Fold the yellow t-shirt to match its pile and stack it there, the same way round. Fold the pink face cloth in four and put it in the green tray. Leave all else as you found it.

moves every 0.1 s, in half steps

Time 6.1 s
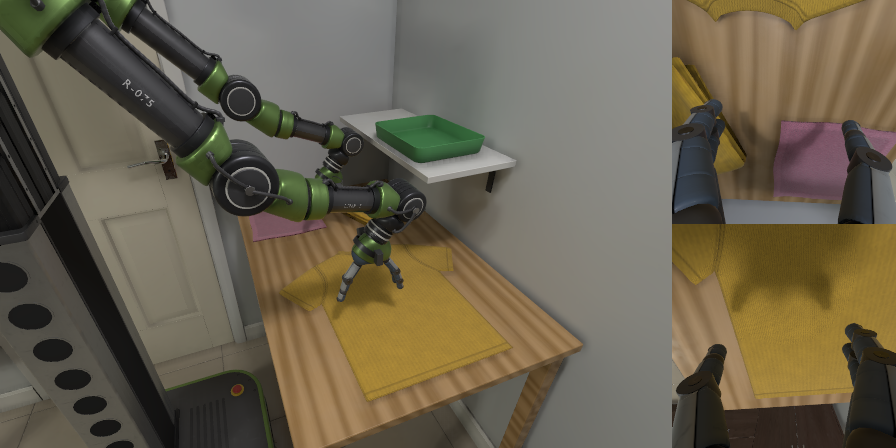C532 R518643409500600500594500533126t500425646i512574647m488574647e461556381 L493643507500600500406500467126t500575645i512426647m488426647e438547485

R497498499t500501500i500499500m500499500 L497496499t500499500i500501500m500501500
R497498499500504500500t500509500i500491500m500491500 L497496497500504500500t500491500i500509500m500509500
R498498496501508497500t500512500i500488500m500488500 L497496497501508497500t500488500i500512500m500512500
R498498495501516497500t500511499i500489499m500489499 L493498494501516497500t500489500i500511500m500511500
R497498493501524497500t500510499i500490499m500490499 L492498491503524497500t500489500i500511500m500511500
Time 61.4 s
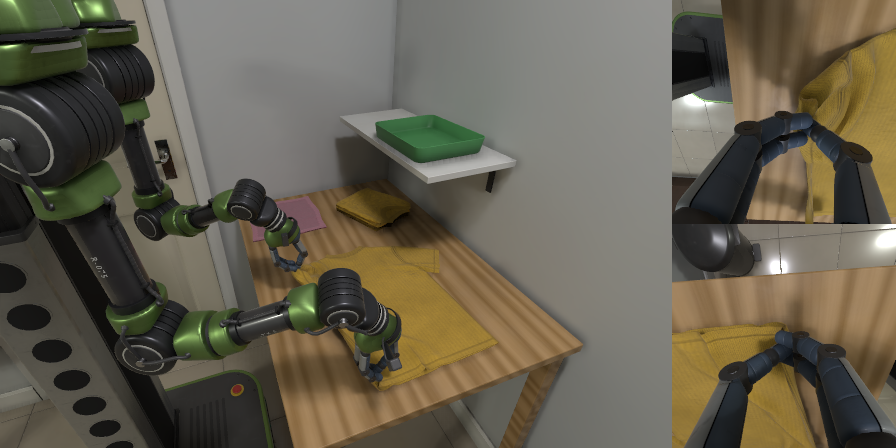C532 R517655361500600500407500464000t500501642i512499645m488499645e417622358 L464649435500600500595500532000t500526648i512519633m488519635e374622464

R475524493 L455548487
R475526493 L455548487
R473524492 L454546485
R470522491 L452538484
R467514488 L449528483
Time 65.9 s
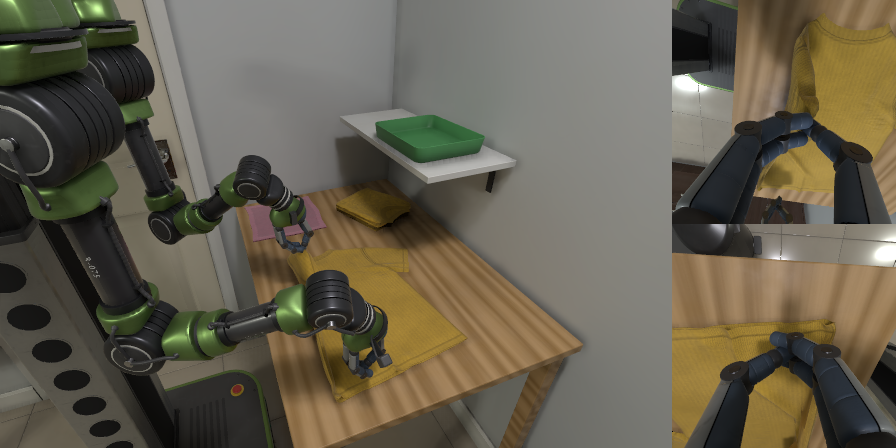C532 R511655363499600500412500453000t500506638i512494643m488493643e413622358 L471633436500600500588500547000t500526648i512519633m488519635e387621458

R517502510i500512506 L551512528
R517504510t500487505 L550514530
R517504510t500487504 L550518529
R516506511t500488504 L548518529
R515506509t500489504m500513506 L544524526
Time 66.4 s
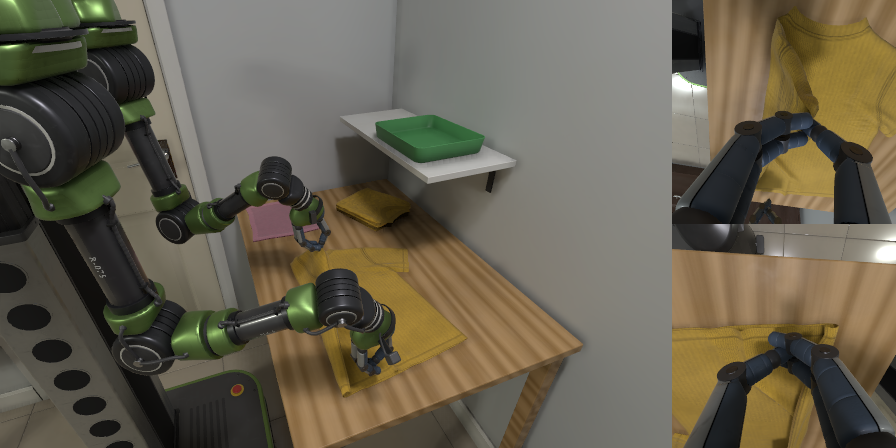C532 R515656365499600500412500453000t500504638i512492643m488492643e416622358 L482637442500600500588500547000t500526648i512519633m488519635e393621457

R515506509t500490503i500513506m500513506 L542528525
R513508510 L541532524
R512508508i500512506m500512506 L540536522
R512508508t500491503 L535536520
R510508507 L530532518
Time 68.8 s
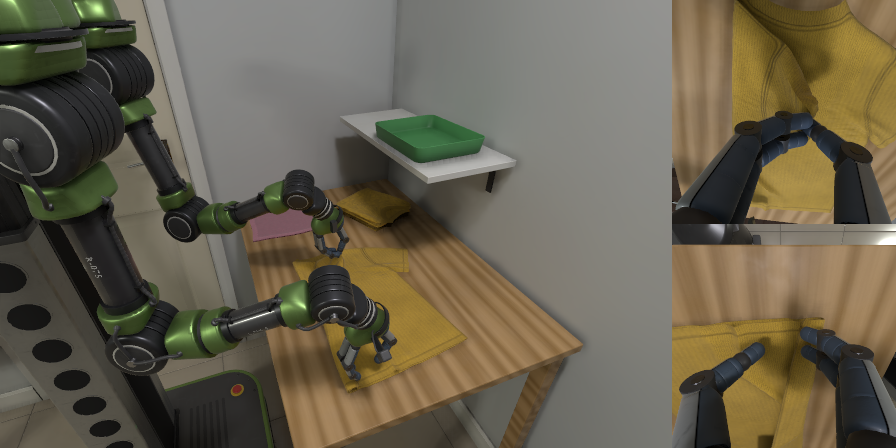C532 R512656367500600501409500459039t500471642i512526649m488526649e412622358 L493647448501600500588500547000t500526648i512519633m488519635e398620458

R473496499500508500500i500500499m500500499
R472500497500508500500t500501501i500500499
R472502497500508500500t500501501i500500499m500500499
R475506498t500501501
R475510498t500501501
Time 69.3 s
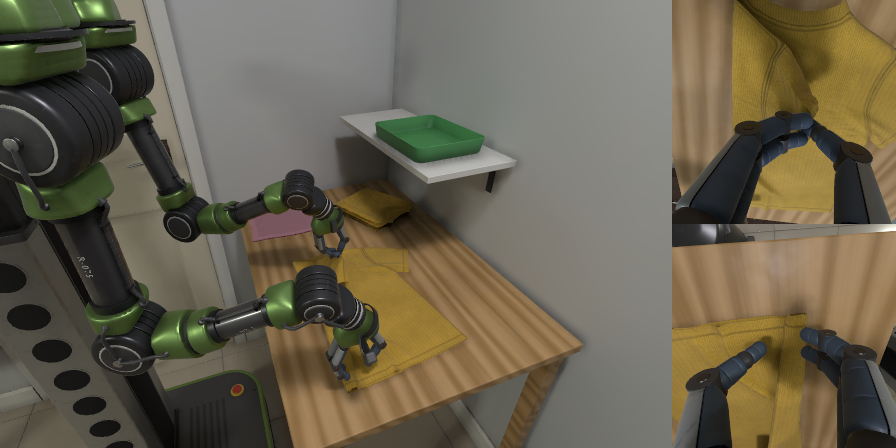C532 R507657366500600501407500464036t500472644i512526647m488526647e407622358 L493647448501600500588500547000t500526648i512519633m488519635e398620458

R480512498
R482510499t500501501i500500499m500499499
R487508499
hold
hold
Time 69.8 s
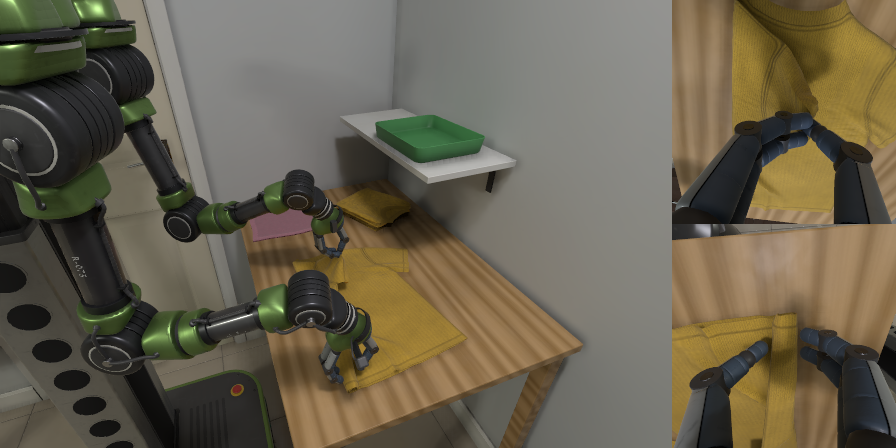C532 R504659366500600501407500464035t500474645i512526646m488525646e403621358 L493647448501600500588500547000t500526648i512519633m488519635e398620458

hold
R498502501
R498506501
R497510499
R497514499
R497516499
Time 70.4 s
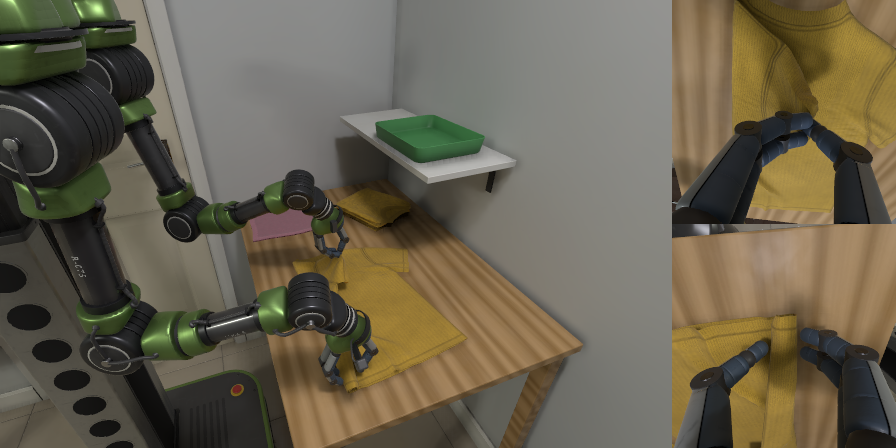C532 R504660366500600501407500464035t500474645i512526646m488525646e403621358 L493647448501600500588500547000t500526648i512519633m488519635e398620458

R498516501
R498514501
R498510501
hold
hold
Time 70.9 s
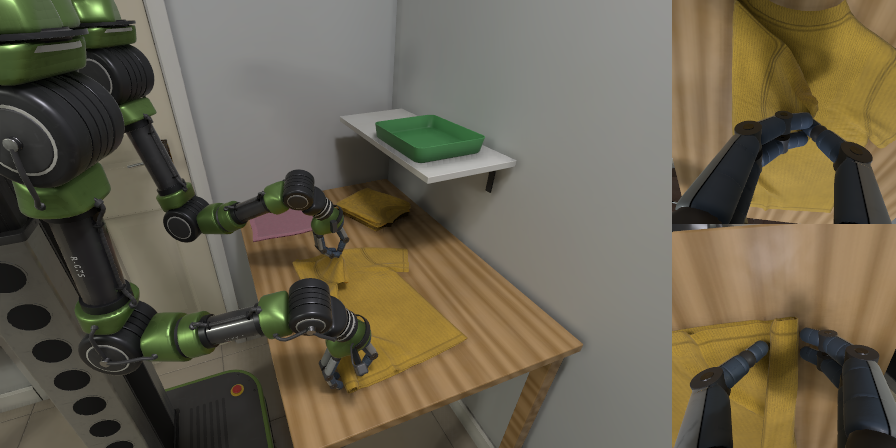C532 R504663366500600501407500464035t500474645i512526646m488525646e402621358 L493647448501600500588500547000t500526648i512519633m488519635e398620458

hold
Rt500504500i500496500m500496500
R501498502
R503498503t500504500i500496500m500496500
R506498504t500504500i500496500m500496500
R505498502t500504500i500496500m500496500
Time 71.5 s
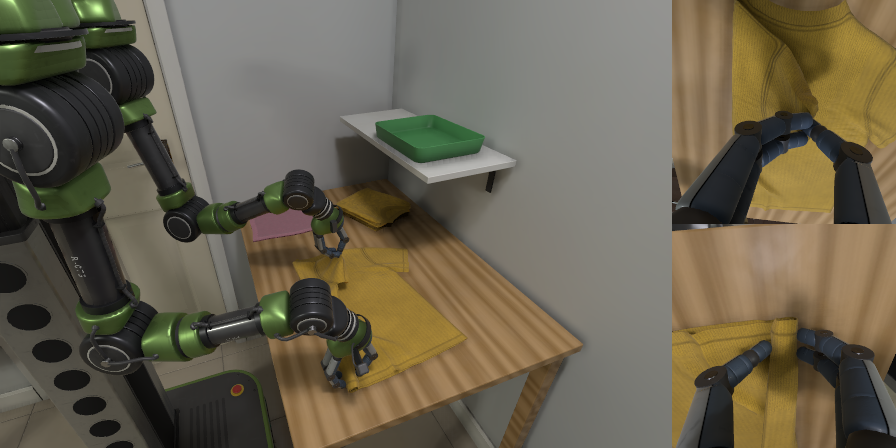C532 R504663366500600501407500464025t500478645i512521646m488520646e403621358 L493647448501600500588500547000t500526648i512519633m488519635e398620458

R505498502t500504500i500496500m500496500
R505498502t500504500i500496500m500496500
R505498502t500504500i500496500m500496500
R505500502t500504500i500496500m500496500
R505500502t500504500i500496500m500496500
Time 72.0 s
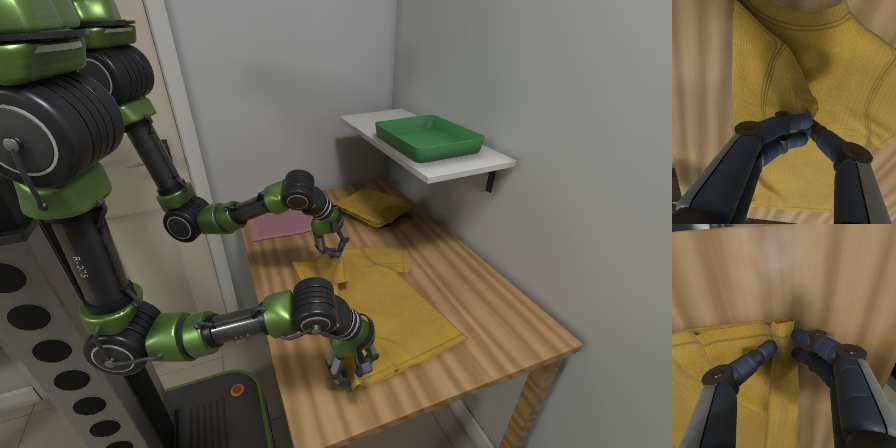C532 R506663366499600501407500464014t500484645i512516646m488515646e404622358 L493647448501600500588500547000t500526648i512519633m488519635e398620458

R506498504t500504500i500496500m500496500
Rt500504500i500496500m500495500
Rt500505500i500495500m500495500
R500500500t500505500i500495500m500495500
Rt500505500i500495500m500495500
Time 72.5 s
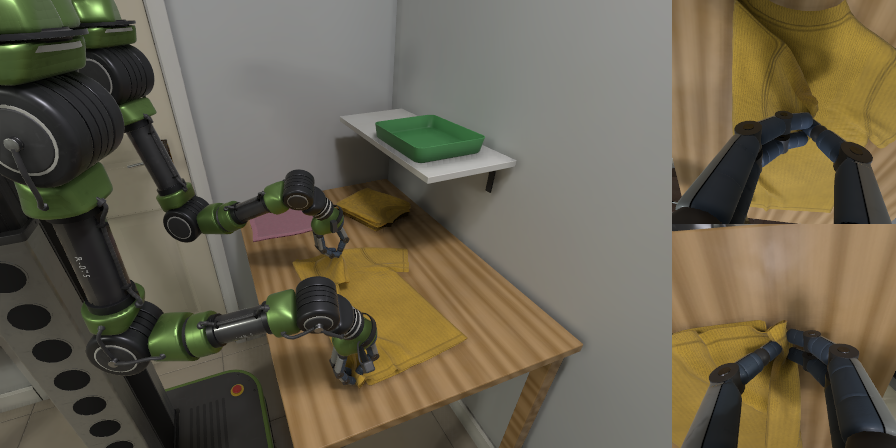C532 R507663367500600501407500464002t500490646i512510647m488509647e405622358 L493647448501600500588500547000t500526648i512519633m488519635e398620458

Rt500505500i500495500m500494500
Ri500494499m500493499
Rt500502499i500493499m500492499
Ri500492499m500496499
Ri500492498m500497498
